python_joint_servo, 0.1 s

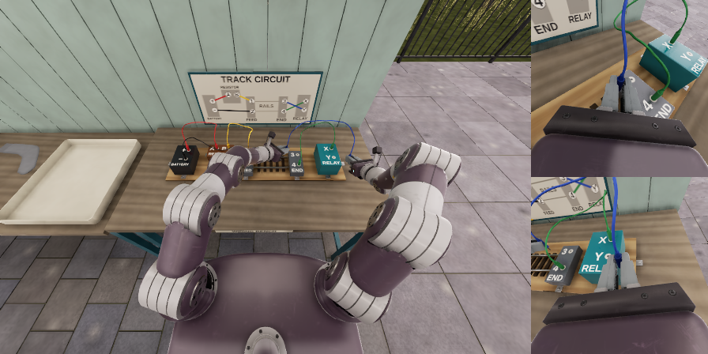R joints 36 31 45 79 120 49 24, 579 -382 148, 89 17 -43, 18 -98 0, 12. L joints -15 57 41 38 116 33 44, 679 -96 103, 60 -68 -42, -75 -66 -1, 12. Torso joints 729. Base. Camera 16 -1 776, 59 0 -81, 1 -100 0
right.servo_j([0.624, 0.543, 0.780, 1.376, 2.099, 0.861, 0.420])
right.gripper.move(0.012)
left.servo_j([-0.268, 0.986, 0.707, 0.666, 2.023, 0.583, 0.764])
left.gripper.move(0.012)
torso.move(0.729)
base.move(0.000, 0.000, 0.000)

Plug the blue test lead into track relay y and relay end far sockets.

right.servo_j([0.541, 0.570, 0.776, 1.335, 2.179, 0.822, 0.412])
right.gripper.move(0.000)
left.servo_j([-0.328, 1.068, 0.638, 0.609, 2.037, 0.524, 0.798])
left.gripper.move(0.000)
